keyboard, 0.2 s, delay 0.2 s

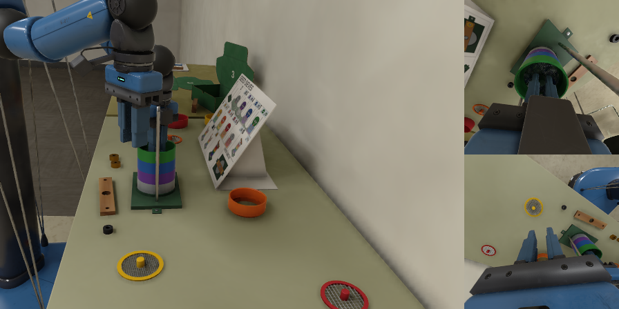R -154 252 648, 0 100 0, -79 0 62, 22. L -160 385 926, 0 100 0, -74 0 -67, 14. Base. Camera 513, 4 38 92, 100 -9 0

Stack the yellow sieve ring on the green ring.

L> a1 z20
